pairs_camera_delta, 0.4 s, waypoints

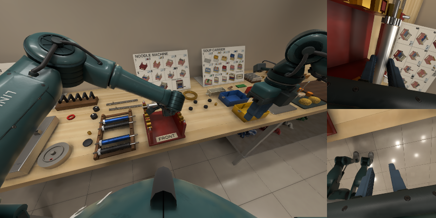R 309 22 375, -1 75 66, 96 -17 20, 32. L -5 -27 577, -21 -1 98, -17 -98 -5, 24. Base. Head 0 42. Camera 492, 0 -74 -67

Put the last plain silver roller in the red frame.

R: position x=+0 y=+0 z=+0 rotation rx=+0.8 ry=-0.1 rz=+0.0 | L: position x=+0 y=+6 z=+5 rotation rx=-0.1 ry=+0.1 rz=-0.1 grip=-24 | base forward=+0 left=+0 turn_left=+0.0
